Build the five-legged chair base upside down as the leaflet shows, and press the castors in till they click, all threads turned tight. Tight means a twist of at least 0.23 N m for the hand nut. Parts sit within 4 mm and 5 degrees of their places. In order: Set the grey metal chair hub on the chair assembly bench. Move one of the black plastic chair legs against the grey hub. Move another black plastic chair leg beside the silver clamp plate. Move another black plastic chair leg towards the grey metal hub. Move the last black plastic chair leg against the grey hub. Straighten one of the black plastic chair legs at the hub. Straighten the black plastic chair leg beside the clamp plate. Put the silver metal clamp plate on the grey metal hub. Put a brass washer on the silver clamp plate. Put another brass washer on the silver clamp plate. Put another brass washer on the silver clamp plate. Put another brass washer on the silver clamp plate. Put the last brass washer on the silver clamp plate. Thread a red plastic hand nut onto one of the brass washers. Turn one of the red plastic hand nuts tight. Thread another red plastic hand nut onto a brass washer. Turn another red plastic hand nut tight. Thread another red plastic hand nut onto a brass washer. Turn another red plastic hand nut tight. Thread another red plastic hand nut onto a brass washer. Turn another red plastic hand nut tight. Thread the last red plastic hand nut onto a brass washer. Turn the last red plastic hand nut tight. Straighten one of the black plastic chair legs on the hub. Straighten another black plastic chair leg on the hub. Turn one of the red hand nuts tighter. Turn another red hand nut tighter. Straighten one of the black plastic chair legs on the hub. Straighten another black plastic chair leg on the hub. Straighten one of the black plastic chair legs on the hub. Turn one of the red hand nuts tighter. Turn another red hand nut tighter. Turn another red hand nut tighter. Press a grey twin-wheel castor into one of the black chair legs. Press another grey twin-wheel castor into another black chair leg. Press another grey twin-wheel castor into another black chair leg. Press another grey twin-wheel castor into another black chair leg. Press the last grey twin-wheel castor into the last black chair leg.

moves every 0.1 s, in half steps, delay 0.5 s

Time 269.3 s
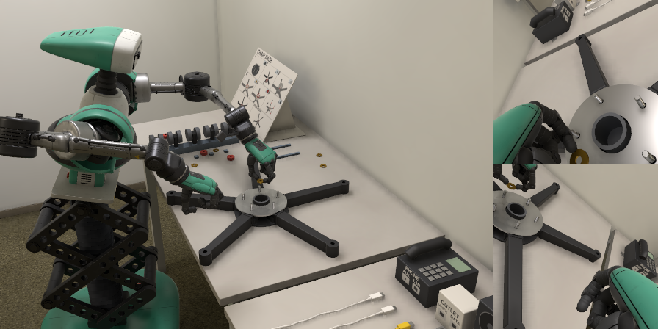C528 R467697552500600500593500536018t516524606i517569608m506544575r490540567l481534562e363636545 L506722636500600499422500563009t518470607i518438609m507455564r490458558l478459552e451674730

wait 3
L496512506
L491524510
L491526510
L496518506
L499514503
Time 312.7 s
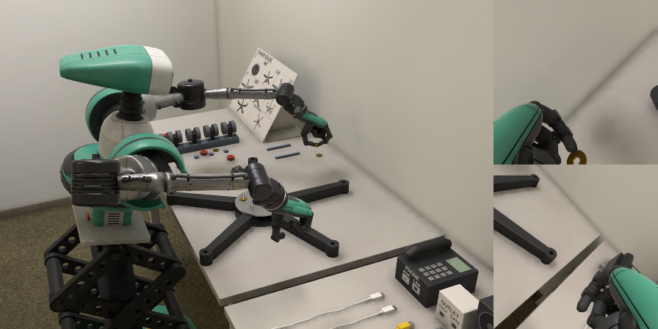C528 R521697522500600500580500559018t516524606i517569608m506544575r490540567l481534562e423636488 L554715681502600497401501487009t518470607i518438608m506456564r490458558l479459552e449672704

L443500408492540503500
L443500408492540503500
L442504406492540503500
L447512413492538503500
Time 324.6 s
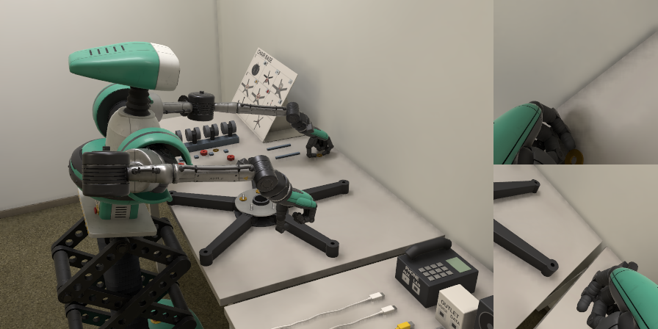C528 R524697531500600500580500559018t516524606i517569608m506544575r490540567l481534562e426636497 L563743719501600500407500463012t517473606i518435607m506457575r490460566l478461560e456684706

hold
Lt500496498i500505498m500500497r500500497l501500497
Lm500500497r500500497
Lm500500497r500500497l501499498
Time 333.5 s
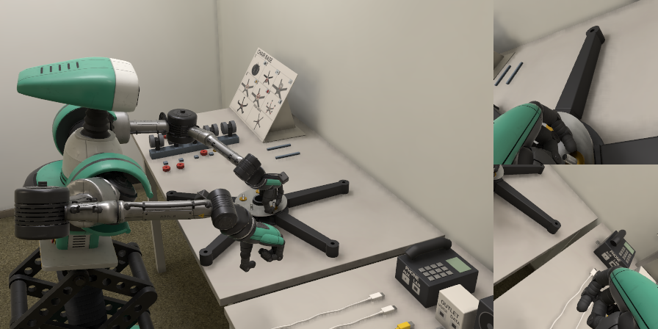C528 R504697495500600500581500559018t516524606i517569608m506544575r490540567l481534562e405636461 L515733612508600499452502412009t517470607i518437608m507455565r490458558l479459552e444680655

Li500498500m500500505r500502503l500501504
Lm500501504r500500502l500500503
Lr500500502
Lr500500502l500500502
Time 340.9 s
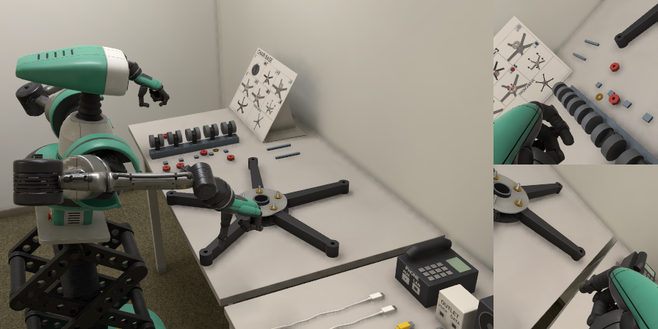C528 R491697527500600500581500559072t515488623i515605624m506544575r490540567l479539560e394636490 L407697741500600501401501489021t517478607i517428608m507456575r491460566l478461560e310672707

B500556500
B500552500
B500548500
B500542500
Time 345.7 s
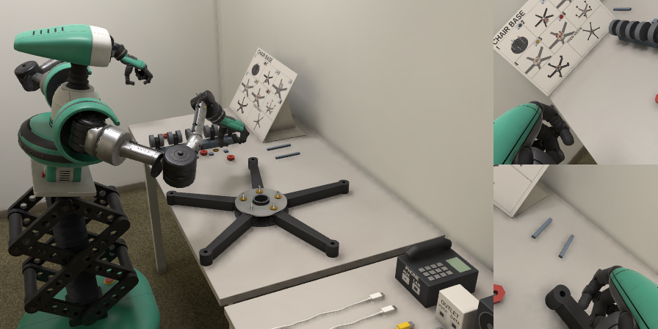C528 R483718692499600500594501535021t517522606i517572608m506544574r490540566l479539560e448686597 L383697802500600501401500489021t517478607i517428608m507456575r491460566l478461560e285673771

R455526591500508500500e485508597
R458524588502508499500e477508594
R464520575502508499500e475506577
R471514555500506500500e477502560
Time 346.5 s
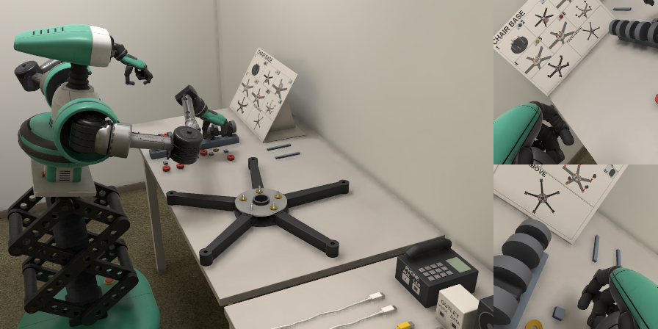C528 R467728729500600499597500522021t517522606i517572608m506544574r490540566l479539560e448689639 L383697802500600500401500489021t517478607i517428608m507456575r491460566l478461560e285673771

hold
R500500500
R503514497
R504534492
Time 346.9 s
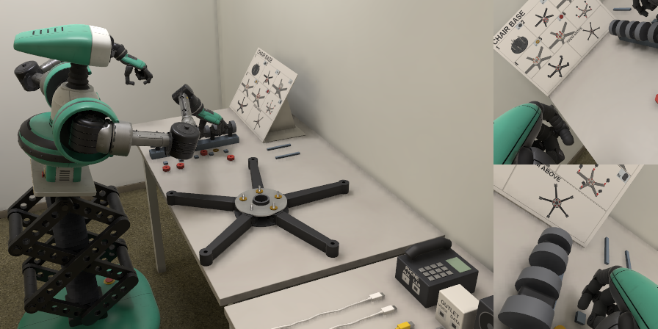C528 R464730737500600499598500520021t517522606i517572608m506544574r490540566l479539560e445689647 L383697802500600500401501489021t517478607i517428608m507456575r491460566l478461560e285672771

R505548490
R505550490
R504540494
R501528497500502500500
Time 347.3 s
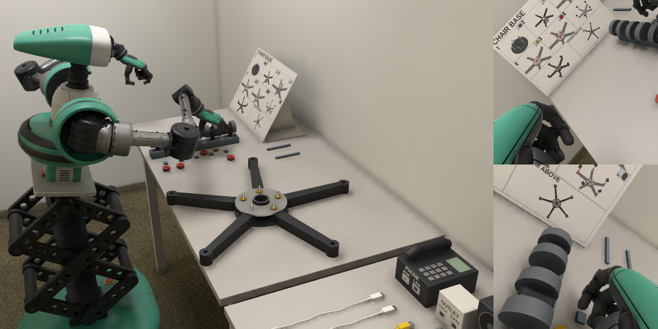C528 R464730737500600500598500520021t517522606i517572608m506544574r490540566l479539560e445689647 L383697802501600500401501489021t517478607i517428608m507456575r491460566l478461560e285672771

R500518500
R498514501
R498508501
hold
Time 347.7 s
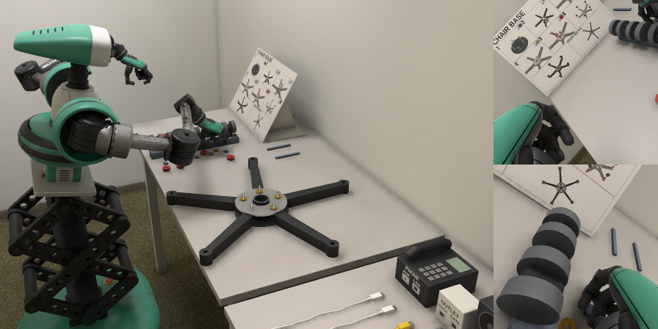C528 R465740735500600500598500520021t517522606i517572608m506544574r490540566l479539560e445694645 L383697802500600500401501489021t517478607i517428608m507456575r491460566l478461560e285672771

hold
R500502500
R500504500
hold
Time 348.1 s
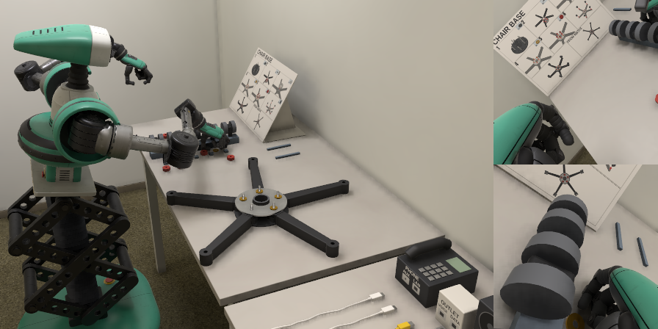C528 R465744735500600500598500519021t517522606i517572608m506544574r490540566l479539560e444696645 L383697802501600500401501489021t517478607i517428608m507456575r491460566l478461560e285672771

R499502498
Ri499500500
hold
Rt500502501i500498501
Rt500505501i500496501
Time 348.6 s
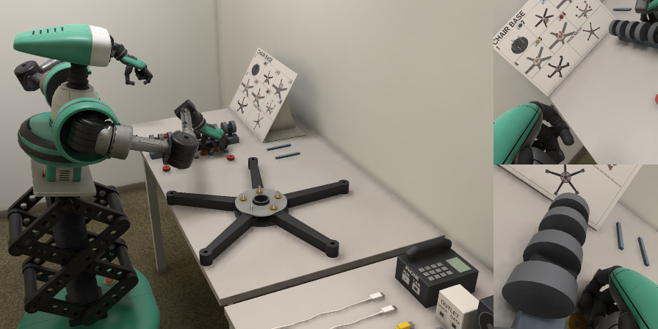C528 R465745735500600500598500519021t517522606i517572607m506544574r490540566l479539560e444696645 L383697802501600500401501489021t517478607i517428608m507456575r491460566l478461560e285672771

Ri500496501
Ri500495500
Ri500495500
Rt500502499i500495500
Rt500502499i500495500
Rt500503500i500495500
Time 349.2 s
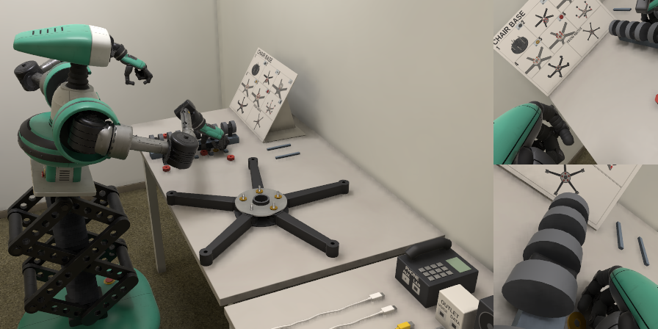C528 R465745735500600500598500519017t517525607i517569608m506544574r490540566l479539560e444696644 L383697802501600500401501489021t517478607i517428608m507456575r491460566l478461560e285672771

Rt500503500i500496500
R500502500t501500500i500499500
Rt501502498i501497498m500500498r500500498l500500498
Rt501503498m500500497r500500497l501500497
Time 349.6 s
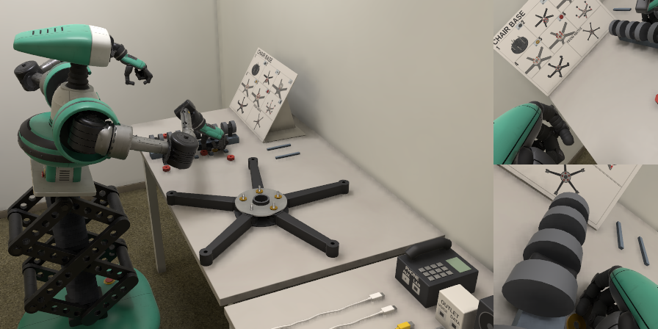C528 R465745735500600500598500519011t517528606i518563607m506543574r490540566l479539560e444696644 L383697802501600500401501489021t517478607i517428608m507456575r491460566l478461560e285672771

Rt500504499i501496499m500500497r500500497
Rm500500497r500500497l501500497
Rm500500497r500500497
hold
Ri500495498m500500497r500500497l500500498
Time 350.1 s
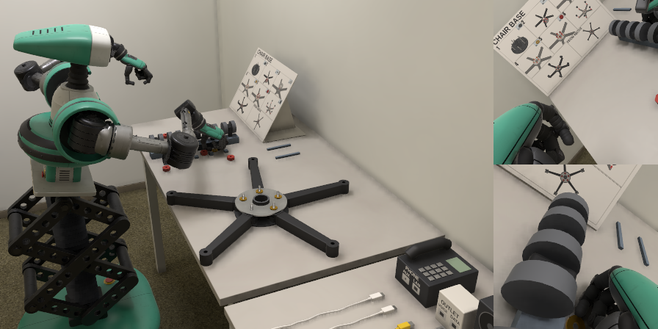C528 R465745735500600500598500519009t518529606i518562608m506543574r490540566l479539559e444696644 L383697802501600500401501489021t517478607i517428608m507456575r491460566l478461560e285672771

hold
Rm500500497r500501498l500501498
hold
hold
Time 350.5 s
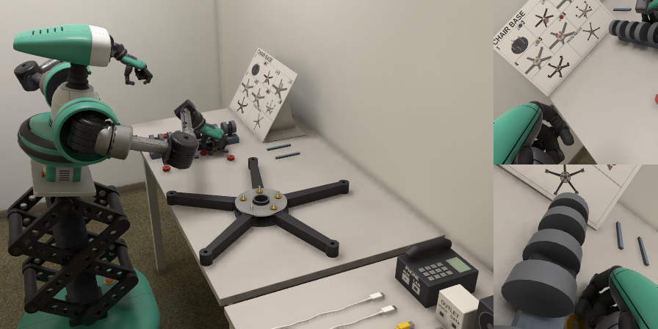C528 R465745735500600500598500519009t518530607i518563608m506544570r490540562l479539556e444696644 L383697802501600500401501489021t517478607i517428608m507456575r491460566l478461560e285672771

Rm500501499r499501499l500501499
R500502500
R500494500
R502482499e506486500
R502464499
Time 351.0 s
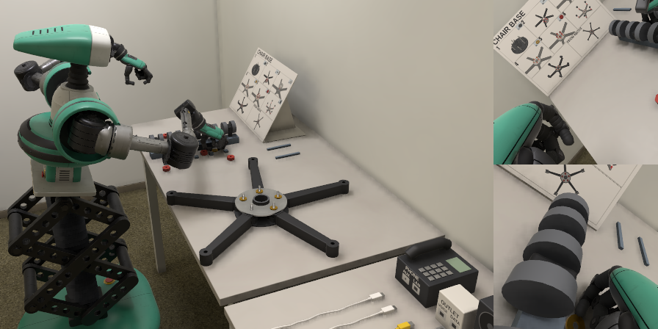C528 R465745735500600500598500519009t518530607i518563608m506544565r490541558l479540553e444696645 L383697802501600500401501489021t517478607i517428608m507456575r491460566l478461560e285672771

R499452498
R500440500
R500438500
R500444500
R497460499
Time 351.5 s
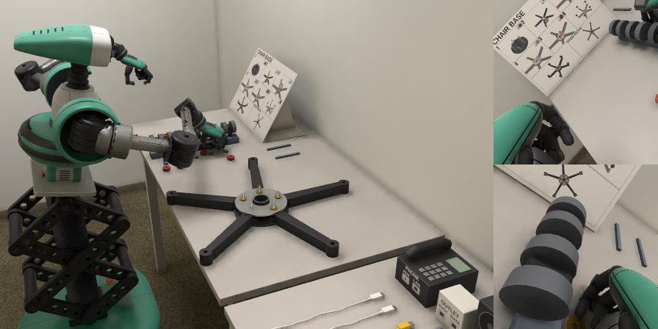C528 R465743735500600500598500519009t518530607i518562608m506545564r490542558l478541552e444695645 L383697802500600500401500489021t517478607i517428608m507456575r491460566l478461560e285672771

R499478498
R500492500
hold
hold
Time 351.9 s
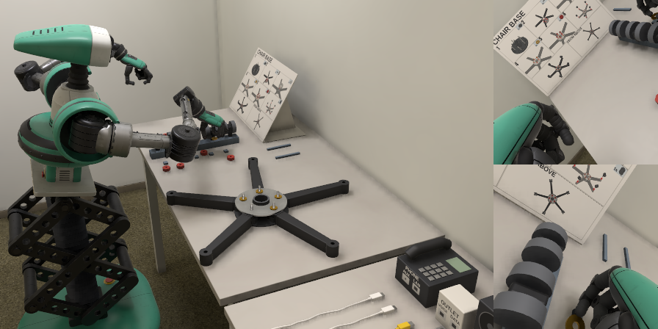C528 R465730735500600500598500519009t518530607i518562608m506545564r490542558l478541552e446691645 L383697802501600500401501489021t517478607i517428608m507456575r491460566l478461560e285672771

B500501500
B501503500
B502504500
hold
hold
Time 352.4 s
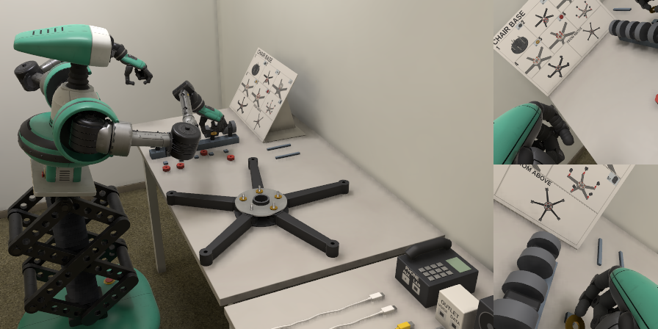C528 R465726735500600500598500519009t518530607i518562608m506545564r490542558l478541552e446689645 L383697802501600500401501489021t517478607i517428608m507456575r491460566l478461560e285672771

Rt499503498r500501499
hold
hold
hold
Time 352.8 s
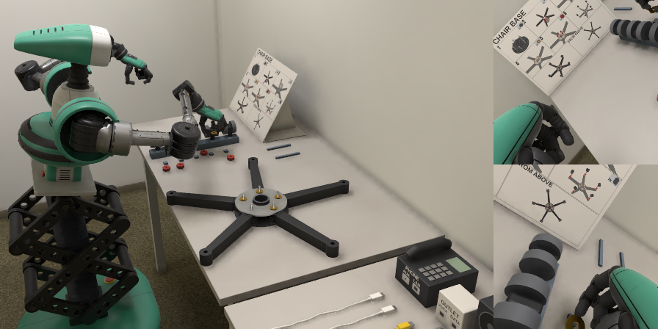C528 R465726736500600500598500519009t518530607i518562608m506545564r490542558l478541552e446689646 L383697803501600500401501489021t517478607i517428608m507456575r491460566l478461560e285672772

R503476490500502500500
R506452476500504500500
R515448448502510499500
R522460420500516500500
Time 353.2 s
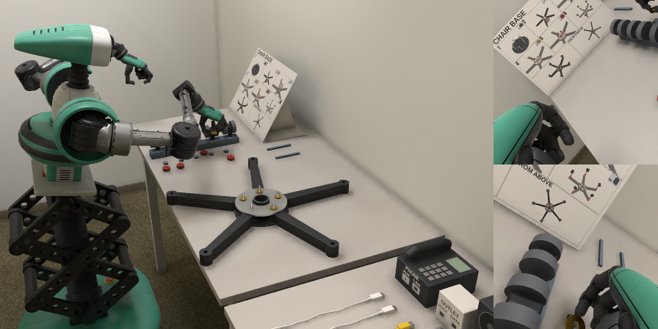C528 R465726736500600500598500519009t517530607i518562608m506545564r490542557l478541552e446689647 L383697803501600501401501489021t517478607i517428608m507456575r491460566l478461560e285672772

R526478403501520502500e521498424
R528492396501520502500e516502415
R528500392501522502500e509508409
R528500392500522500500e503508409
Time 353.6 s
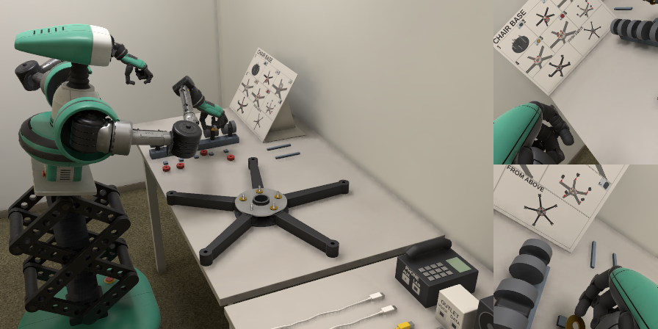C528 R465720733500600500599500517009t517530607i518563608m506545564r490542557l478541552e447687645 L383697804501600500401501489021t517478607i517428608m507456575r491460566l478461560e285672772

R530502391500522500500e498506409
R530500391500522500500e494502408
R528502392501522502500e488500411
R529500393501520502500e482498411
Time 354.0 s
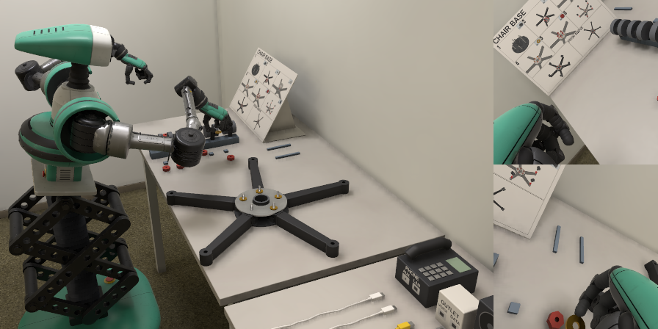C528 R470716716500600502600500505009t517530607i518563608m506545564r490542557l478541552e451687630 L383697804501600500401501489021t517478607i517428608m507456575r491460566l478461560e285672772

R529500393500520500500e476494413
R527498394500522500500e472490412
R527500394500522500500e467488416
R529500393500522500500e462484420
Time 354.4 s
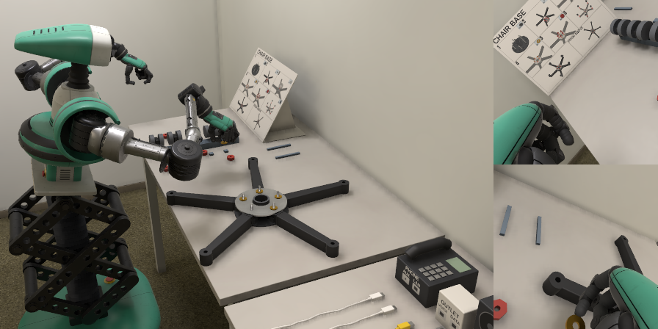C528 R477716690500600503599500487009t517530607i518563608m506545564r490542557l478541552e451688611 L383697804501600500401501489021t517478607i517428608m507456575r491460566l478461560e285672772

R529500393500522500500e458480422
R527500394500520500500
R527500394500520500500
R529498393500522500500
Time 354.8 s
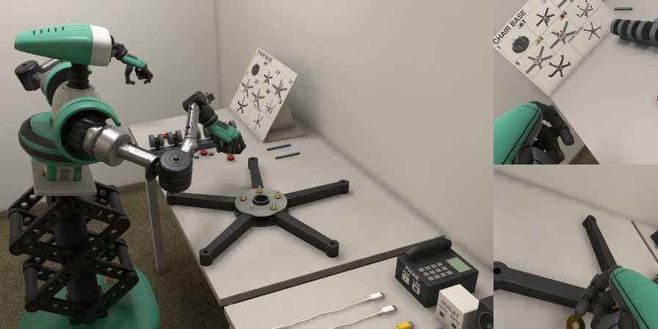C528 R482716671500600505596501474009t517530607i518563608m506545564r490542557l478541552e446687592 L383697804501600500401501489021t517478607i517428608m507456575r491460566l478461560e285672772

R529500393502522499500
R528502396502520499500
R525510401500520500500
R523520413499518498500
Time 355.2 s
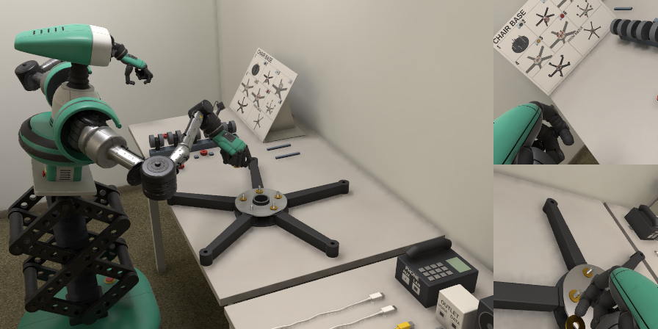C528 R488716645501600505591501457009t517530607i518563608m506545564r490542557l478541552e437683576 L383697804501600500401501489021t517478607i517428608m507456575r491460566l478461560e285672772

R516532439499512498500
R509538467500506500500
R503526486500504500500
hold
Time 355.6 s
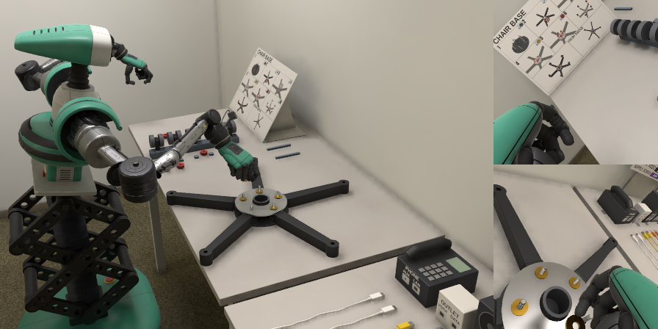C528 R494717623502600507583502444009t517530607i518563608m506545564r490542557l478541552e426677563 L383697804501600500401501489021t517478607i517428608m507456575r491460566l478461560e285672772

hold
hold
R505512496501500497500
R508524493503498497500
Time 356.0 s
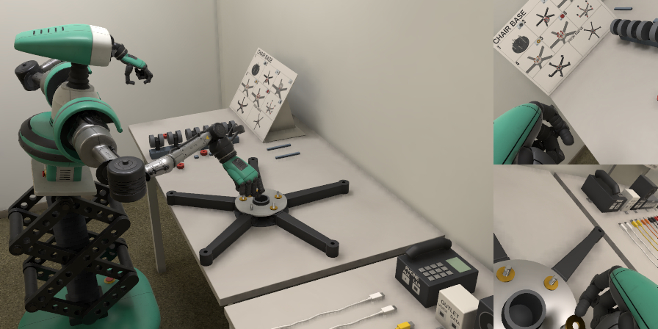C528 R497723612503600507578502438009t517530607i518563608m506545564r490542557l478541552e420674559 L383697804501600500401501489021t517478607i517428608m507456575r491460566l478461560e285672772

R505524492503498497500
R502516495
R500512500
R500510500
hold
